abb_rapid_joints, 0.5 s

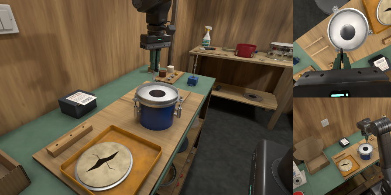R joints 7 37 75 0 68 15, 585 -129 1032, 0 0 -100, 37 93 0, 7. Torso joints 482. Base. Camera 269 395 1230, 48 -72 -49, -82 -57 2
MoveAbsJ [6.9,37.0,74.8,0.0,68.0,14.8], vmax, fine, tool0;
g_MoveTo 6.9;
Set_torso [482.2];
Set_base [0.0,0.0,0.0];

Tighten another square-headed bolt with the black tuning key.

MoveAbsJ [1.3,35.6,77.1,0.1,67.2,-43.1], vmax, fine, tool0;
g_MoveTo 0.5;
